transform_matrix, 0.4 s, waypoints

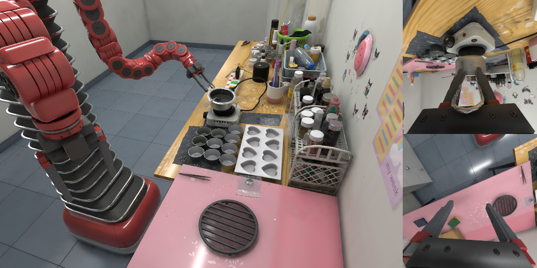R 577 -491 327, 0 0 -100, 48 88 0, 80. L 571 304 122, 73 -47 -49, 54 84 0, 31. Camera 912 -729 706, -28 73 -62, 95 32 -5
right matrix: -0.878 0.479 -0.003 0.577 0.479 0.878 0.000 -0.491 0.002 -0.002 -1.000 0.327; gripper: 0.080
left matrix: -0.411 0.541 0.734 0.571 0.262 0.841 -0.473 0.304 -0.873 -0.003 -0.488 0.122; gripper: 0.031

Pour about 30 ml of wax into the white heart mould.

right matrix: -0.878 0.479 -0.003 0.577 0.479 0.878 0.000 -0.491 0.002 -0.001 -1.000 0.327
left matrix: -0.404 0.541 0.738 0.571 0.257 0.841 -0.476 0.304 -0.878 -0.003 -0.479 0.123; gripper: 0.000
